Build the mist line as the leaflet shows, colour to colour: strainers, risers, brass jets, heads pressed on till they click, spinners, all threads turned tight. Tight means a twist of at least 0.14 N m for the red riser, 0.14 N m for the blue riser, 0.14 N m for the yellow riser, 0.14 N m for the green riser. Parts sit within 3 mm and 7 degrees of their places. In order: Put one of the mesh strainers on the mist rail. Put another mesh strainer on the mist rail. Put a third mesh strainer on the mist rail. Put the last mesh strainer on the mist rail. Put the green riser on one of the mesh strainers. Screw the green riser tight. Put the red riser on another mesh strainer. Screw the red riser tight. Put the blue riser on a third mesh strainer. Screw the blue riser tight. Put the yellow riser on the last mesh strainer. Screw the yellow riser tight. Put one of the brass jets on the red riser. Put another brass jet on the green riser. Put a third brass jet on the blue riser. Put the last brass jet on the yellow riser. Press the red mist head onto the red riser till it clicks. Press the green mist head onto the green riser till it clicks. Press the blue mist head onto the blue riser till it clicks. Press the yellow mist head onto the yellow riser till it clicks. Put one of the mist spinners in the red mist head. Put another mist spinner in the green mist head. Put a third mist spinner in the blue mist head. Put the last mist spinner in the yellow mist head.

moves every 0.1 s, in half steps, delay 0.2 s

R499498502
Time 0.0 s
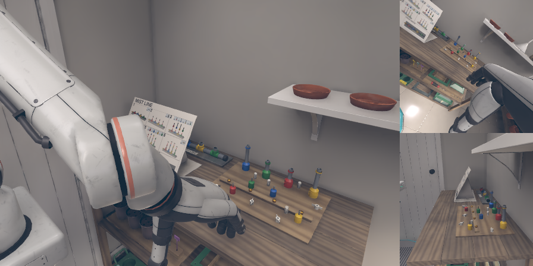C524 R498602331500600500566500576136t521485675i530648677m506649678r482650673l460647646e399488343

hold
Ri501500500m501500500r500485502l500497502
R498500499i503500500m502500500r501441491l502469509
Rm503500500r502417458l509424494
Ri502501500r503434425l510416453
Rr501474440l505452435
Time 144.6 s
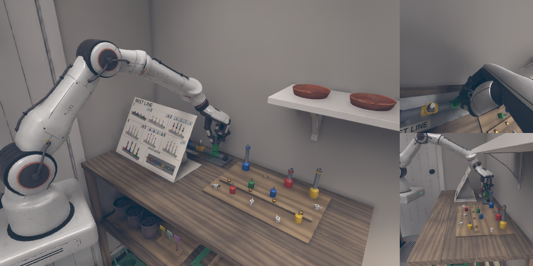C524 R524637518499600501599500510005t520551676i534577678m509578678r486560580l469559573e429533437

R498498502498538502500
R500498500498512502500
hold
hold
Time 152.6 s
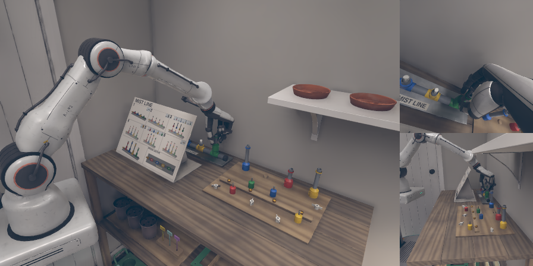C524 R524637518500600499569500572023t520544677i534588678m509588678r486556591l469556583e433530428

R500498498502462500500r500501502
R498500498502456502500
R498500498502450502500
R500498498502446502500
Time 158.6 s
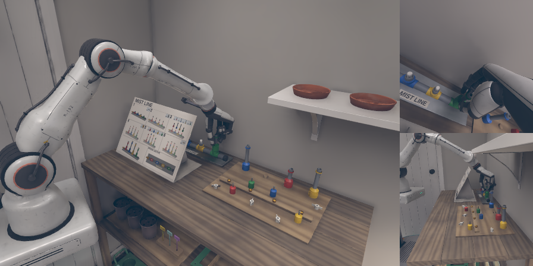C524 R524637518500600499564501577023t521544677i534588678m509588678r487556591l470555584e434530428

R500498498502458500500
R500496498502452502500r500501501
R500498498502446502500
R500498498502444502500
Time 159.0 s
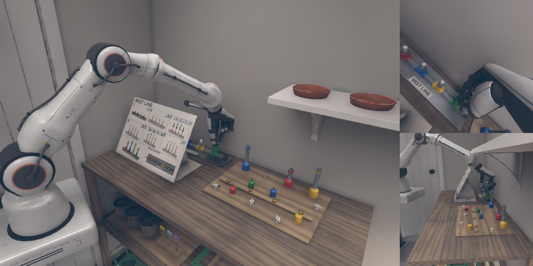C524 R524637518501600499541501591023t521544677i534588678m509588678r486557593l470555584e437532427

R498498498502456502500
R498498498502478502500
hold
hold
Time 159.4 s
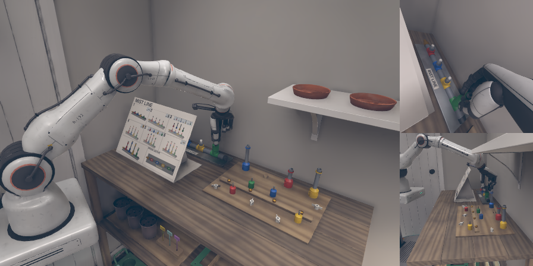C524 R524637518500600499506501600023t521544677i534588678m509588678r486557593l470555584e445540428

hold
R498498498502502500500t500506500i500495500m500496500
R498498498500504500500
R500498498500504500500t500506500i500495500m500496500
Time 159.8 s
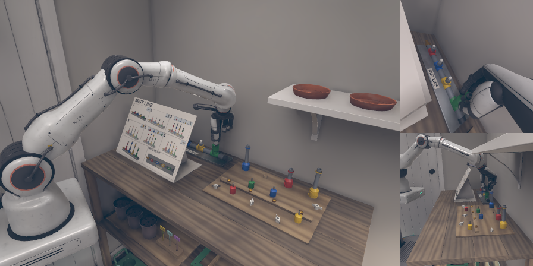C524 R524637518500600500507500600020t521546677i534587678m509587678r486557593l470555584e446540428

R500498498500504500500t500506500i500495500m500496500
R498498498500506500500t500501499i500495500m500496500
R498498500500506500500t500500499i500494500m500495500
R498498500500504500500i500499499m500495500
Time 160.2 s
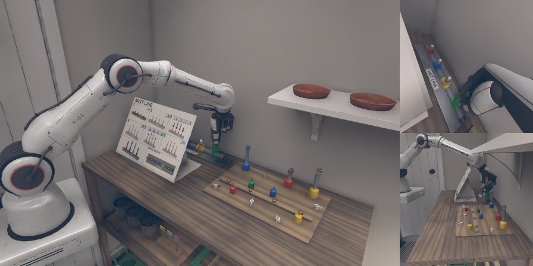C524 R524637517499600500511501599009t521551677i534580678m509582678r486557593l470555584e445540428

R498498498500504500500m500495500
R498498498500504500500t501505499i499497499m500499499
R498498498500504500500t501510497i499494499m500497498r500500497l500501498
R499498496500504500500t502515496i498492498m499495497r500500496l501500496
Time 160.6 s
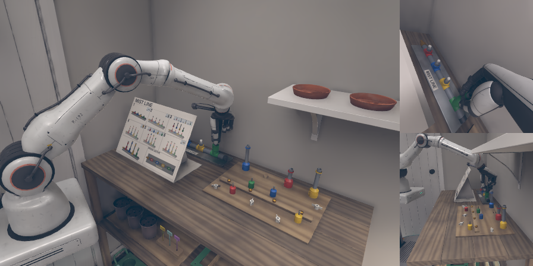C524 R524637518499600500514501599008t521549677i534578678m509579678r486557593l470555584e444539428

R498498498500508498500t501511497i499494499m499496498r500500496l501501496
R498498498500526498500i499494498r500500496l501501496
R498498498500546500500m500496498r500500496l501501496
R498498498500552500500t502511497r500501496l500501497
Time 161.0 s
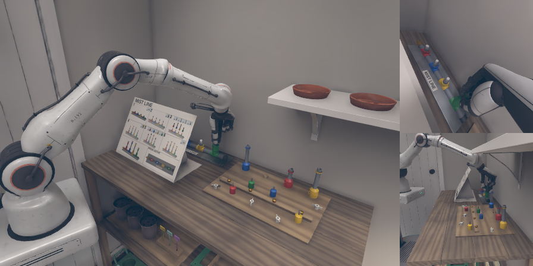C524 R524637518500600500520500598005t521551676i534577678m508578677r486557589l470556580e443538427

R498498498500548498500t504513496i498494498m500495498r500501496l500501497
R498498498500542498500t504514496i498493498r500501496l500501497
R498498500498538500500m500494497r499501496l500501497
R498498500498536500500l500501497
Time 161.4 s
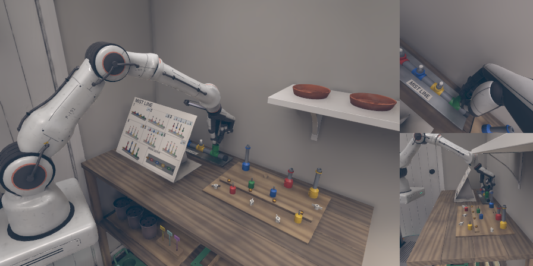C524 R524637517499600501554500584005t520552676i534576678m509578677r486558584l470558576e437532427

R498498500498534500500r499502498
R498498498498532500500
R498498500498532500500
R498498500498534498500t504514496i497493497r500502499
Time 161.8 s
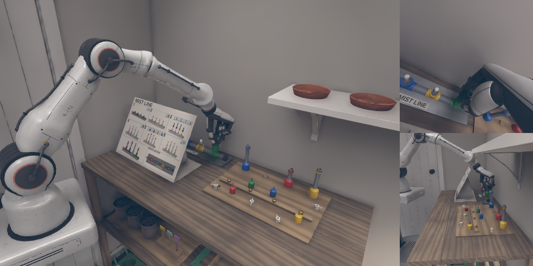C524 R524637518499600501575500567004t520551676i534576678m509578677r486559580l469559573e433529428

R498498500498536500500
R498500500498542500500
R498500500498550500500
R498498500498564500500
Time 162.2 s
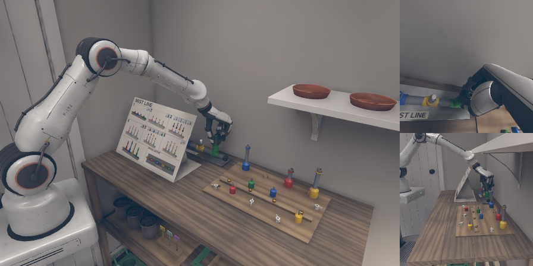C524 R524637518499600501592500540005t520551676i533576678m509578677r486561579l469559572e430529431

R500498500498576500500
R500498500498576500500
R500498500498566500500
R500498500498540500500
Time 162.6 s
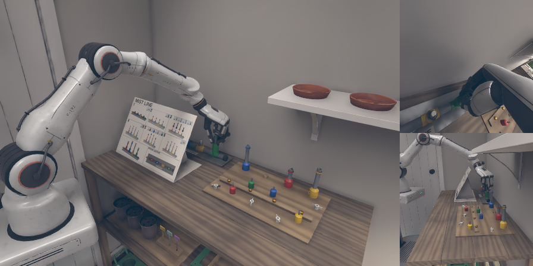C524 R524637518500600502600500496005t520551676i533577678m509578677r486561579l469559572e429533437

hold
Rt505514496i498492497m500495499
hold
Rt504511497i499494498m500497499
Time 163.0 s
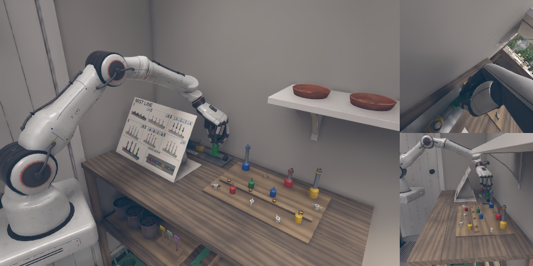C524 R524637518501600501596499472005t520551676i533576678m509578677r486561579l469559572e430540443

R500498498500498502500t501504499i500498499m500499499
R500498498500492502500t500499500i500501500m500501500
R500498498500466500500t500499500i499502500m500502500
R498498498500438500500t500498500i499502500m500503500
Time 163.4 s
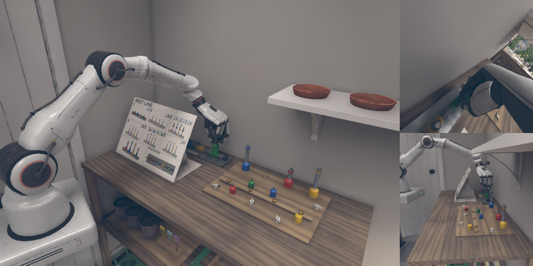C524 R524637518500600500597500475006t520550677i534577678m509578677r486561579l469559572e430539443

R498498498500428500500t500498500i500503500m500503500
R499498496502426500500t500495500i500507500m500506500r500499502l500499502
R499496496504434501500t501495500i500510500m500507501
R501494494504446501500t501498500i500507500r500497508l501498507
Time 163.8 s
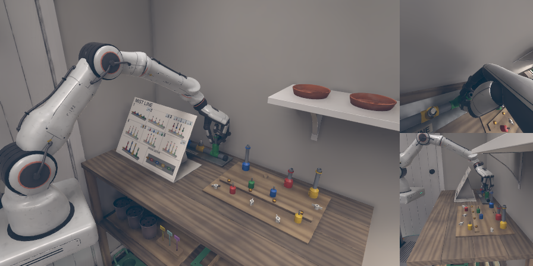C524 R523637518500600499597501525014t519547677i533582678m509583677r486561580l469559573e429531434

R501496496502454500500t501500500r500498505l501498505
R501498496502460500500r500499503l502497505
R501498496502462500500t501500500r500498505l501498504
R501496496502466500500
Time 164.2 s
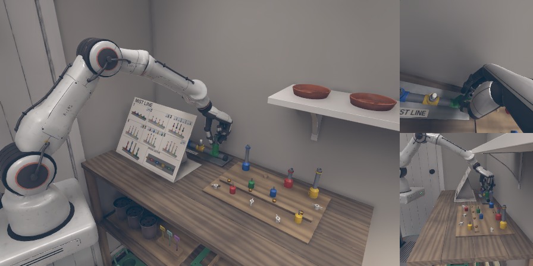C524 R523637518500600499583501555022t520545677i533588678m509588678r486558586l469556579e430529430

R500498498502466500500r500499504l500500502
R501498496502466502500r500500503l500501502
R499498496502464502500r500501502
R498498498502460502500r500501502l500501502
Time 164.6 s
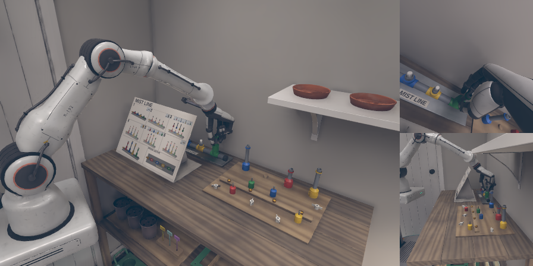C524 R524637518501600499566500575022t521545677i533588678m509588678r486556592l470555583e433530428

R498498500502454502500
R500498498503448503500
R500498498503442503500
R500498498502440502500
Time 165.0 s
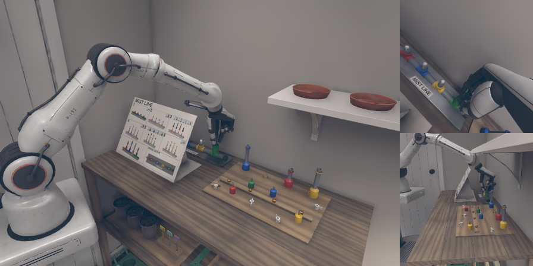C524 R524637517500600499534501594022t521545677i533588678m509588678r486557594l469556585e440534427

R498498500502452502500
R498498498502476502500
hold
hold
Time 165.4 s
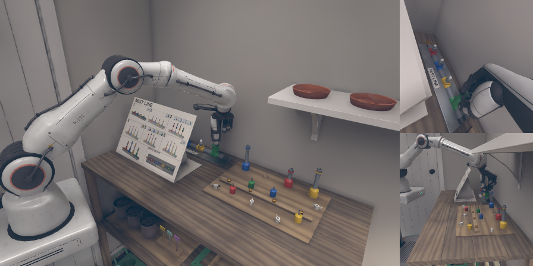C524 R524637517500600499502501600022t521545677i533588678m509588678r486557594l469556585e446542428

hold
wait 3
R498498498500502500500t500505500i500495500m500495500
R498498498500504500500
R498498500500504500500t500505500i500495500m500495500
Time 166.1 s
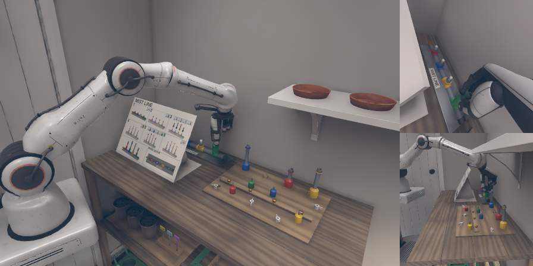C524 R524637517499600500502500600022t521545677i533588678m509588678r486557594l469556585e447542428

R500498500500504500500t500505500i500495500m500495500
R500498498500504500500t500505500i500495500m500495500
R498496498500504498500t500499500i500494500m500495500
R498498500500506498500t500502499i500499499m500499499
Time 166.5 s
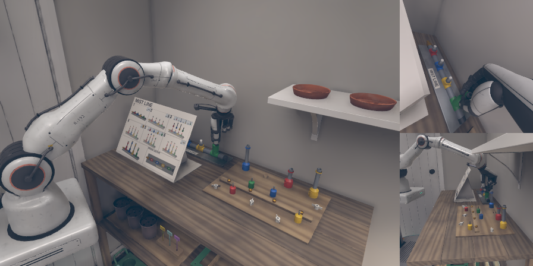C524 R524637517499600499505501600010t521550677i533582678m509581678r486557594l469556585e446541428

Rt501515495i499494497m500494496r500500498l501500498
R498498498500504500500t503529490i498489496m499489494r500500496l501501496
R498496498502504500500t504536485i497485494m499485492r500500496
R498496498502504500500r500500496l501501496
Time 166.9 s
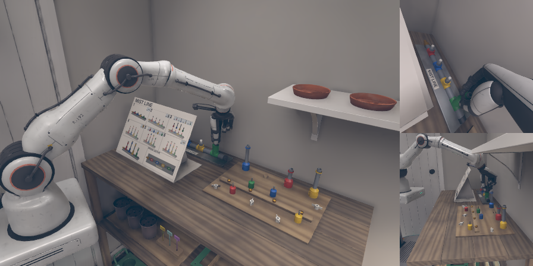C524 R524637517500600499509501600006t521552677i534579677m509579677r486557593l470556584e445540428

R498496500500510500500i496485494m499486493r500500496l501501497
R498496500500530500500r500500496l500501497
R498498502500548500500t504534486r500501496l500501497
R498498502498556500500r500501496l500501497
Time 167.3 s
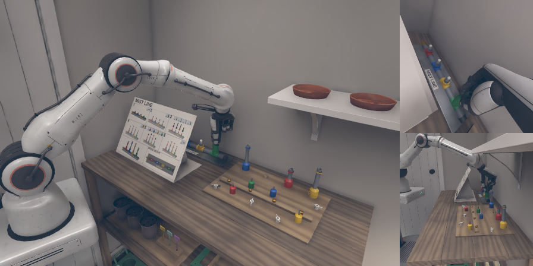C524 R524637517499600500516500599003t521553676i534578678m509577677r486557587l470557579e443537427

R498498502498554500500
R498498500500548498500r499501496l500501497
R498498500500542498500
R500498502498538498500
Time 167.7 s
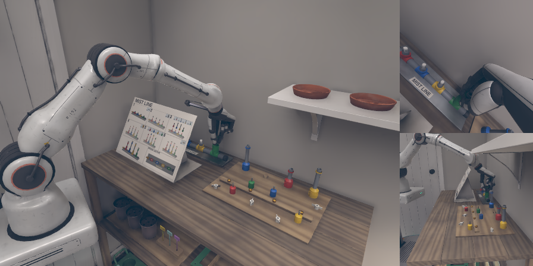C524 R524637517499600500554501584003t521553676i534578678m508577677r486558583l470559575e436531427

R500498502498534500500i496484493r500502499l500500499
R500498502498534500500
R500498502498536500500
R500498500498538498500
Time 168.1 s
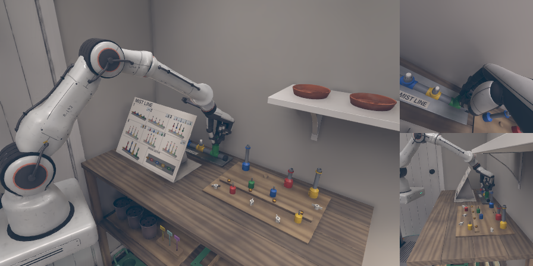C524 R524637517499600500575500566003t521553676i533578678m508576677r486560580l469559573e432529428

R500498502500540498500
R500498502500546500500
R500498502498548500500
R502498500498530500500
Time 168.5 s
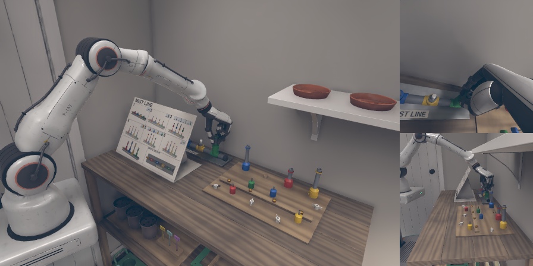C524 R523637518500600501591500541003t521553676i533578678m508577677r486560580l469559573e429530432

hold
R502498498500502500500
hold
hold
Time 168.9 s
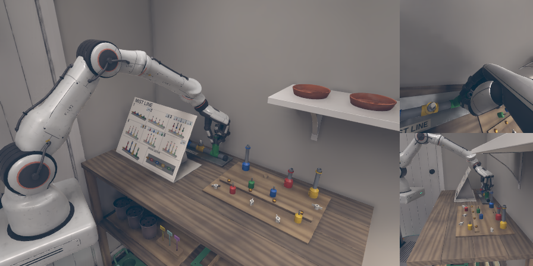C524 R523637518500600500597500524003t519553676i533577677m508577677r486560580l469559573e429531434

R502498500500532500500
R502498500500562500500t507535485m500487494r499501499
R502498500500570500500
R502498500500562500500
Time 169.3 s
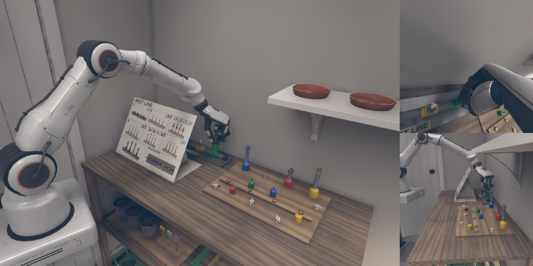C524 R523637518500600500599500516003t519553676i533577677m508577677r486560580l469559573e429532435

R500498498500540500500t510535485
Rt512535486i497488495
hold
Rt514535486m498484493
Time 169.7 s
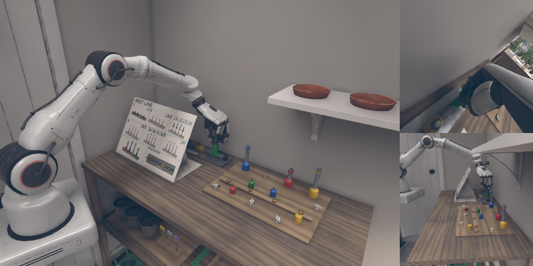C524 R523637518501600500596499474003t515554676i533575677m509580677r485561579l469559572e430540444

Rt511527490i498491496m498487495
Rt504509498i499497499m500496499
R503496497502492502500t500499500i500501500m501500500
R503496497501464506500t500499500i500501500m501501500
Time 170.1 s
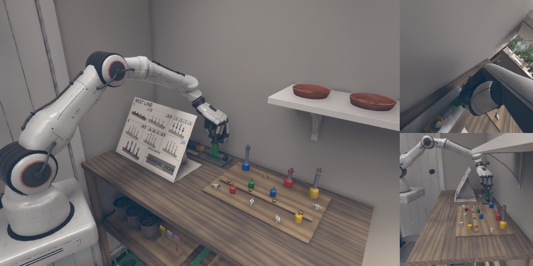C524 R523637518501600499596499473003t515554676i533575677m508580677r485561579l469559572e430540444

R503496497502438509500t500499500i500502500m501502500
R501496496502428511500t500499499i500502500m500503500
R501496496502432511500t501495499i500506500m500506500r500499502l500499502
R502496498502440509500t504489500i501514500m500512500r501496505l500500504
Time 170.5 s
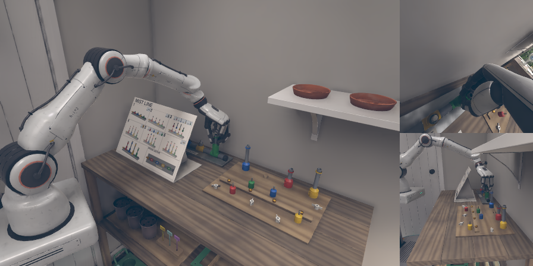C524 R524637518497600499600503498008t515550677i534577677m510581677r485561579l469559572e430536439

R502498498501448506500t504486500i500520500m500515500r500498508l501499505
R500504498502466502500t504490501i500514501r500499505l502497508
R498512498m499504501r500500503
R498516498r500500503l501498504
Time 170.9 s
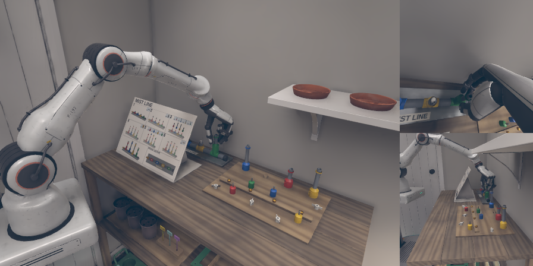C524 R524637518491599494589510545037t519538676i534596677m510596677r486558586l469558577e433533433

R498514498i500499500r500500503l500500503
R498512498r500500503l500500502
R500512498r500500503
R500512498r500500503
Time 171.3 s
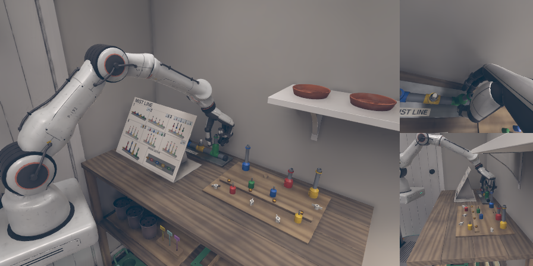C524 R524641518491599495587510548042t521535677i534598678m509598678r486558590l469556584e434534433

R500512498
R498506498
hold
hold
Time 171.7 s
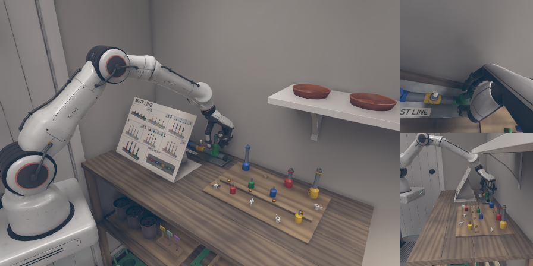C524 R524644518491599495587510548042t521535677i534598678m509598678r486557593l469556584e435535434

hold
Rt501503500i500498500m500497500
Rt501506500i500495500m500494500
Rt500506500i500495500m500494500
Rt500505500i500495500m500494500
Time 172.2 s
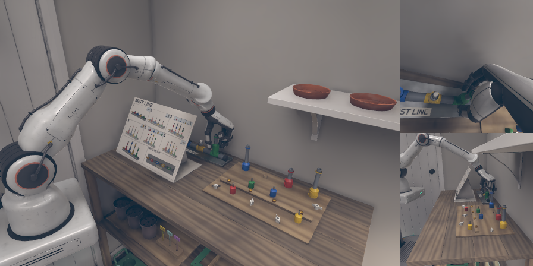C524 R524644518491599495587510548040t521536677i534597678m509597678r486557593l469556584e435535434

Rt500505500i500495500m500494500
Rt500500499i500495500m500494500
Ri500495500m500499499
Rt500505499i499499500m500497499
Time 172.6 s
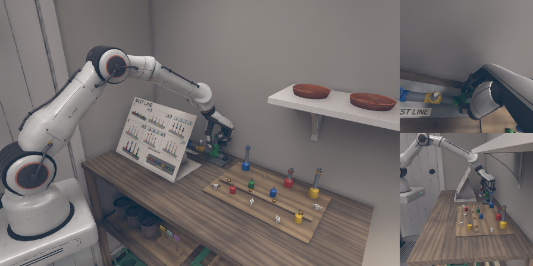C524 R524644518491599495587510548028t521541677i534591678m509590679r486557593l469556584e435535434

Rt501515497i499496498m500493497r500500498l501500498
R498498498t502521495i499493497m500489496r500500496l501501496
Rr500500496
R498498498500518502500r500500496l501501496
R498500498500538502500t502521494i498492498m499488495r500500496l501501497
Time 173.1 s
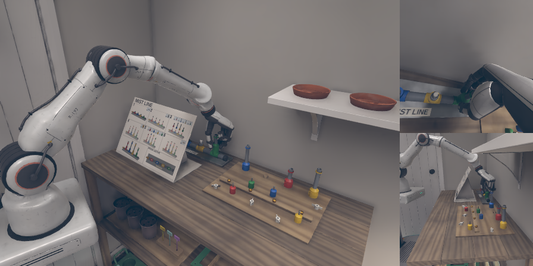C524 R524644518491599495587510548024t521542677i534588678m509589679r486557590l470556581e435535434

R500500498500550500500t503522494i498491498r500501496l500501497
R501498496498552500500t505525492i498490497m499486494r500501496l500501497
R499500496498552500500t507526492m499485494r500501496l500501497
R499498496498554500500t508526492r500501496l500501497
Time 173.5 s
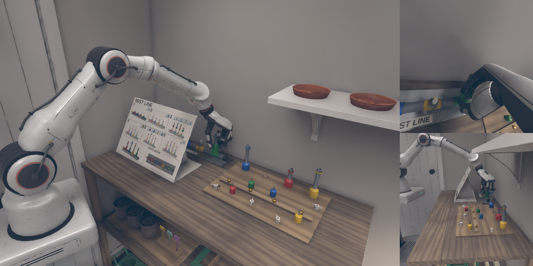C524 R524644518490599499597510521024t518543676i534587678m509589679r486558585l470558577e433537437

R499498496498552500500t510526492r499501497l500501497
R499498496498550502500
R499498496498534502500t512525493r499502498
hold
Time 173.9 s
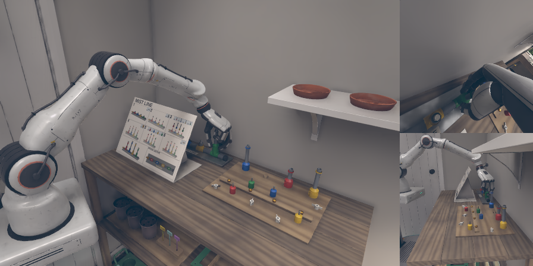C524 R524644518490599502599510487022t516544676i534586677m509589678r486559581l469559573e433540442

Rt516525493r500502499
hold
Rt514522494i498493498m499487495
Rt506509498i499497499m500494498
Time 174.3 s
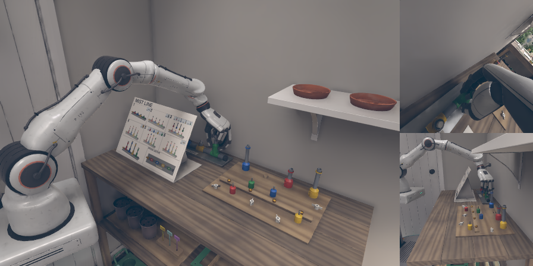C524 R524644518490600503596510474022t514544676i535586677m509589679r486561580l469559572e434543444

Rt500499500i500501500m500501500r500499500
R499498496500500500500t500499500i500501500
R498498498500498500500t500499500i500502500m500501500
R498498498500496502500t501498500i500502500m500502500
R500496498t501496500i500504500m500505500l500500501
R500480498t504492500i499510500m500508499r500499502l500499502
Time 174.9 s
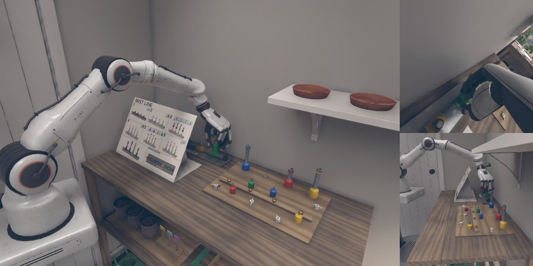C524 R524644518490600502596510475027t513542676i535588677m509591679r486560580l469559572e434543444

R498462498t506494500m500506499r500498509l501497507
R498448498r500498507l501498504
R498446498t503500501l501498507
R500446498t502500501r500500503l501499506
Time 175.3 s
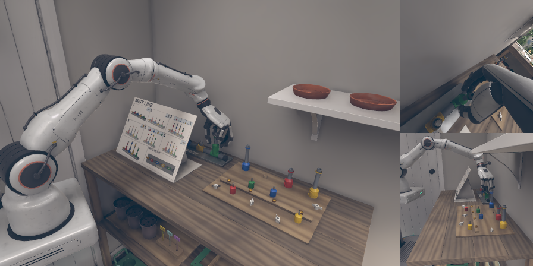C524 R524639518490599502596510475043t518534676i534598677m509599678r486558586l469557577e433542443

R500446498m500499500r500500503
R507452487500500498500r500500503
R520458472501502496500r500500503l500500501
R538472449501506496500r500500503
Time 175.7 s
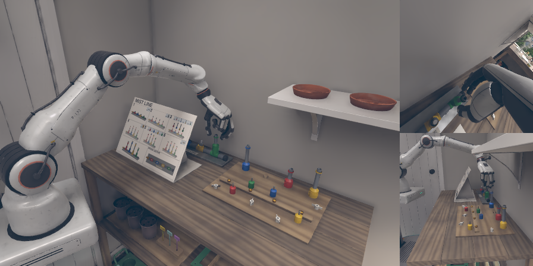C524 R524627518490599502596510475043t521534677i534598677m509598678r486558590l470556584e432539441

R556484430501508494500i500500501
R565492418502508492500
R565494416502508490500
R562496419502508490500
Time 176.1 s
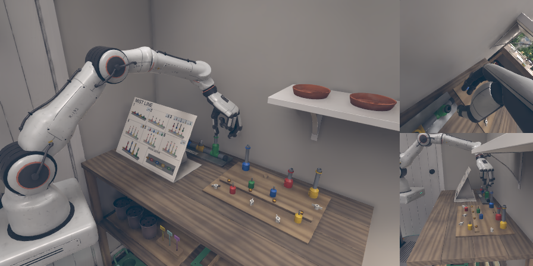C524 R536622504495600504595506470043t521534677i534599678m509598678r486558593l469555584e434534434

R562498419502510490500
R564502420500510490500
R564500420500510490500
R564502420500510490500
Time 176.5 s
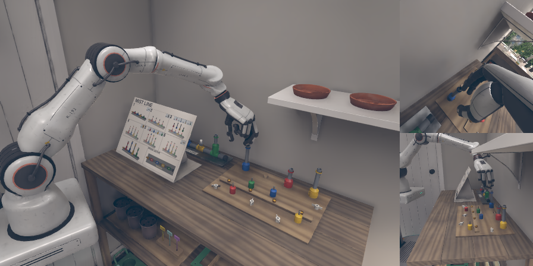C524 R551622486502600505593500464043t521534677i534598678m509598678r486558593l469555584e437532427

R566504422500510490500
R571508425500510490500
R572510431500508490500
R575516436500508490500
